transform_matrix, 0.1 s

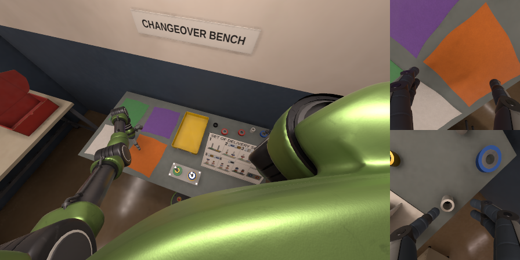R 215 -652 72, 3 -10 -99, 17 -98 10, 57, tips 0 -38 145, 12 36 147, -12 36 147. L 599 220 124, 0 0 -100, -100 0 0, 126, tips 0 75 145, 12 -74 147, -12 -74 147. Base. Head -22 62. Camera 94 -26 981, 43 -17 -88, -37 -93 0
right matrix: 0.985 0.169 0.028 0.215 0.171 -0.980 -0.098 -0.652 0.011 0.102 -0.995 0.072; gripper: 0.057; thumb: 0.000 -0.038 0.145; index: 0.012 0.036 0.147; middle: -0.012 0.036 0.147
left matrix: 0.000 -1.000 -0.002 0.599 -1.000 0.000 0.001 0.220 -0.001 0.002 -1.000 0.124; gripper: 0.126; thumb: 0.000 0.075 0.145; index: 0.012 -0.074 0.147; middle: -0.012 -0.074 0.147
base: 0.000 0.000 0.000
head: -0.383 1.083

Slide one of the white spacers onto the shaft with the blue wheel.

right matrix: 0.985 0.169 0.021 0.214 0.170 -0.983 -0.067 -0.648 0.009 0.069 -0.998 0.068
left matrix: 0.000 -1.000 -0.003 0.599 -1.000 0.000 0.000 0.220 0.000 0.003 -1.000 0.124
